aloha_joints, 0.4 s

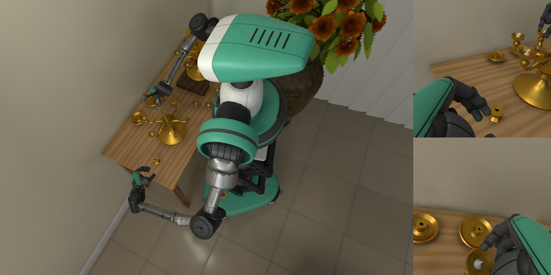R joints 78 38 -107 103 35 -80 128, 493 -147 895, 11 11 -99, 72 -69 0, 23, tips 15 20 124, 15 72 125, 7 45 64, -10 41 58, -22 41 53. L joints 3 47 -14 85 104 -59 -30, 404 241 859, -27 -60 -75, -89 46 -5, 24, tips 14 -27 124, 24 -66 125, 7 -66 125, -10 -40 66, -22 -40 60. Torso joints 358. Base. Camera -61 537 2022, 18 -41 -89, -97 -23 -9
[0.056, 0.821, -0.249, 1.490, 1.811, -1.036, -0.524, 0.25, 0.014, -0.027, 0.124, 0.024, -0.066, 0.125, 0.007, -0.066, 0.125, -0.010, -0.040, 0.066, -0.022, -0.040, 0.060, 1.361, 0.671, -1.869, 1.804, 0.608, -1.397, 2.228, 0.24, 0.015, 0.020, 0.124, 0.015, 0.072, 0.125, 0.007, 0.045, 0.064, -0.010, 0.041, 0.058, -0.022, 0.041, 0.053, 0.358, 0.000, 0.000, 0.000]

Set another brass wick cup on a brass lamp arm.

[0.056, 0.821, -0.249, 1.490, 1.811, -1.036, -0.523, 0.25, 0.014, -0.027, 0.124, 0.024, -0.067, 0.125, 0.007, -0.066, 0.125, -0.010, -0.040, 0.066, -0.022, -0.040, 0.060, 1.359, 0.671, -1.869, 1.801, 0.605, -1.395, 2.228, 0.24, 0.015, 0.019, 0.124, 0.015, 0.073, 0.125, 0.007, 0.045, 0.064, -0.010, 0.041, 0.058, -0.021, 0.041, 0.053, 0.358, 0.000, 0.000, 0.000]
